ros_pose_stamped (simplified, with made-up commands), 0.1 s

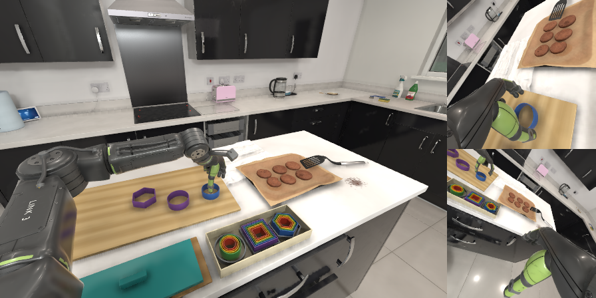R 449 -230 1197, 0 0 -100, 76 65 0, 96, tips 15 -12 123, 21 106 124, 4 106 125, -13 107 122, -28 104 102. L 550 350 1030, 0 -1 -100, -98 -19 0, 77, tips 14 0 125, 24 -92 126, 7 -93 125, -10 -40 66, -22 -39 60. Base. Camera 101 48 1439, 76 46 -46, 52 -86 0
right_pose: {position: {x: 0.4485, y: -0.2298, z: 1.1974}, orientation: {x: -0.420, y: -0.908, z: -0.001, w: 0.001}}
right_gripper: {position: 0.0960}
right_thumb: {thumb_x: 0.0149, thumb_y: -0.0121, thumb_z: 0.1231}
right_index: {index_x: 0.0211, index_y: 0.1057, index_z: 0.1242}
right_middle: {middle_x: 0.0040, middle_y: 0.1063, middle_z: 0.1253}
right_ring: {ring_x: -0.0125, ring_y: 0.1067, ring_z: 0.1216}
right_little: {little_x: -0.0281, little_y: 0.1044, little_z: 0.1022}
left_pose: {position: {x: 0.5503, y: 0.3500, z: 1.0298}, orientation: {x: 0.770, y: -0.638, z: 0.004, w: 0.003}}
left_gripper: {position: 0.0770}
left_thumb: {thumb_x: 0.0144, thumb_y: -0.0005, thumb_z: 0.1245}
left_index: {index_x: 0.0238, index_y: -0.0922, index_z: 0.1257}
left_middle: {middle_x: 0.0065, middle_y: -0.0927, middle_z: 0.1253}
left_ring: {ring_x: -0.0101, ring_y: -0.0400, ring_z: 0.0660}
left_little: {little_x: -0.0216, little_y: -0.0390, little_z: 0.0596}
base: {forward: 0.0000, left: 0.0000, turn_left: 0.000}

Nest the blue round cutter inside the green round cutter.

right_pose: {position: {x: 0.4486, y: -0.2297, z: 1.1977}, orientation: {x: -0.420, y: -0.908, z: -0.002, w: 0.001}}
right_thumb: {thumb_x: 0.0149, thumb_y: -0.0120, thumb_z: 0.1231}
left_pose: {position: {x: 0.5507, y: 0.3772, z: 1.0194}, orientation: {x: 0.762, y: -0.648, z: 0.005, w: -0.001}}
left_gripper: {position: 0.0769}
left_thumb: {thumb_x: 0.0145, thumb_y: -0.0005, thumb_z: 0.1245}
left_index: {index_x: 0.0237, index_y: -0.0921, index_z: 0.1257}
left_middle: {middle_x: 0.0065, middle_y: -0.0929, middle_z: 0.1253}
left_ring: {ring_x: -0.0102, ring_y: -0.0401, ring_z: 0.0651}
left_little: {little_x: -0.0215, little_y: -0.0387, little_z: 0.0597}
base: {forward: -0.0002, left: 0.0000, turn_left: 0.000}
